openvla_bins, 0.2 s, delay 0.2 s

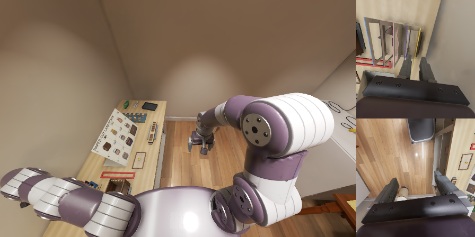R 112 155 624, 0 68 73, -100 5 -4, 94. L -728 429 712, 0 68 73, -100 -5 4, 24. Base. Camera 989, 0 -68 -73

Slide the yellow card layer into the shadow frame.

128 128 128 128 128 128 255 128 130 130 128 128 128 65 128 128 128
